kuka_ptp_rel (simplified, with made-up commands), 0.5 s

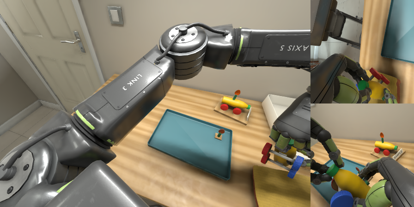R joints 72 62 -73 98 129 -52 5, 461 -151 980, -41 65 -64, 85 52 -1, 34, tips 15 21 124, 24 70 125, 7 71 125, -10 43 56, -22 42 51. L joints 109 -5 -93 62 -52 97 38, 437 -115 1046, 24 -38 -89, 85 -37 38, 13, tips 17 -32 124, 24 -58 125, 5 -61 125, -10 -40 58, -21 -40 53. Torso joints 376. Base. Camera 89 48 1349, 57 44 -69, 61 -79 0

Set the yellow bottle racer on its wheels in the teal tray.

R: PTP_REL {A1 0.04, A2 -0.10, A3 -0.03, A4 -0.06, A5 -0.06, A6 0.00, A7 0.07}
R: GRIP(19.4)
L: PTP_REL {A1 1.95, A2 -2.46, A3 -1.06, A4 1.31, A5 -5.95, A6 2.99, A7 -11.95}
L: GRIP(0.2)
L: SET_thumb({thumb_x -0.3, thumb_y -0.1, thumb_z 0.0})
L: SET_index({index_x 0.0, index_y -0.1, index_z -0.4})
L: SET_ring({ring_x 0.3, ring_y -1.0, ring_z -1.0})
L: SET_little({little_x -0.4, little_y -0.9, little_z -1.0})
